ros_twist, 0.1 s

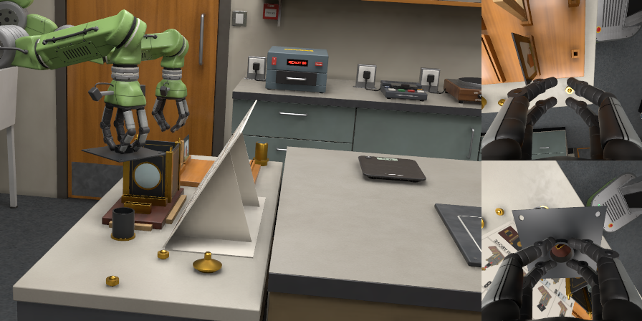R 484 -274 186, 1 -1 -100, -80 60 -1, 17, tips 21 -16 145, 18 17 145, -18 14 144, -18 -16 145. L 476 300 116, 0 0 -100, -99 13 0, 14, tips 18 15 146, 18 -15 146, -18 -15 147, -18 15 147. Base. Camera 863 -1706 543, -8 97 -25, 99 9 6

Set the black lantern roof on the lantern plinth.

right_twist: {linear: {x: -0.016, y: 0.274, z: 0.035}, angular: {x: -0.01, y: -0.02, z: 1.18}}
right_gripper: {position: 0.003}
right_thumb: {thumb_x: 0.000, thumb_y: 0.000, thumb_z: 0.000}
right_index: {index_x: 0.000, index_y: 0.000, index_z: 0.000}
right_middle: {middle_x: 0.000, middle_y: 0.000, middle_z: 0.000}
right_ring: {ring_x: 0.000, ring_y: 0.000, ring_z: 0.000}
left_twist: {linear: {x: 0.000, y: 0.000, z: 0.000}, angular: {x: 0.00, y: 0.00, z: 0.00}}
left_gripper: {position: 0.014}
left_thumb: {thumb_x: 0.000, thumb_y: 0.000, thumb_z: 0.000}
left_index: {index_x: 0.000, index_y: 0.000, index_z: 0.000}
left_middle: {middle_x: 0.000, middle_y: 0.000, middle_z: 0.000}
left_ring: {ring_x: 0.000, ring_y: 0.000, ring_z: 0.000}
cmd_vel: {linear: {x: 0.000, y: 0.000}, angular: {z: 0.00}}
